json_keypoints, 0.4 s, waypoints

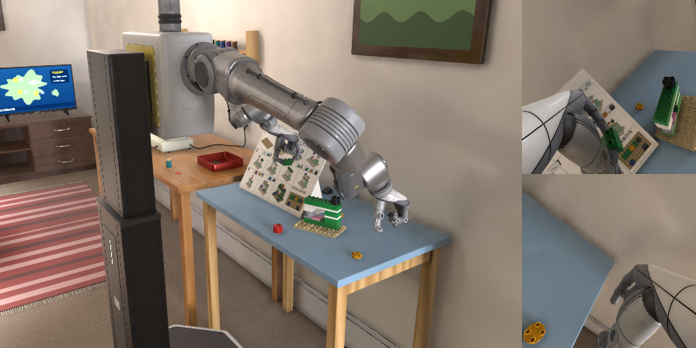R 491 -461 112, 0 0 -100, 100 0 0, 28, tips 15 20 122, 17 81 123, 7 47 80, -11 43 71. L 474 4 202, -1 0 -100, -97 25 1, 14, tips 16 -29 122, 18 -70 123, 7 -48 67, -11 -47 60. Base. Camera -512 -1299 687, 53 79 -31, 83 -56 -1
{"right": {"points": [491.3, -460.4, 231.7, 467.0, -460.8, 111.8, 515.2, -460.7, 111.7], "thumb": [14.6, 19.6, 121.7], "index": [16.6, 81.1, 123.0], "middle": [7.0, 46.9, 80.1], "ring": [-10.6, 43.4, 71.2]}, "left": {"points": [474.6, 4.0, 322.3, 457.1, 8.7, 202.4, 490.1, 0.1, 202.1], "thumb": [16.2, -29.1, 121.8], "index": [17.8, -70.4, 123.1], "middle": [7.0, -48.4, 67.4], "ring": [-10.8, -46.5, 60.4]}, "base": [0.0, 0.0, 0.000]}

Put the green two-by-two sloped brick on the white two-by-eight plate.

{"right": {"points": [491.3, -460.4, 231.5, 466.6, -460.7, 111.5, 515.6, -460.6, 111.5], "thumb": [14.7, 19.5, 121.7], "index": [16.8, 80.9, 123.0], "middle": [7.0, 47.8, 79.5], "ring": [-10.6, 43.7, 70.5]}, "left": {"points": [494.6, -84.0, 308.0, 484.6, -85.0, 188.0, 504.4, -82.6, 188.0], "thumb": [17.2, -52.1, 113.8], "index": [21.9, -48.4, 112.9], "middle": [7.0, -48.3, 67.8], "ring": [-10.7, -45.9, 60.7]}, "base": [0.1, 0.0, 0.000]}
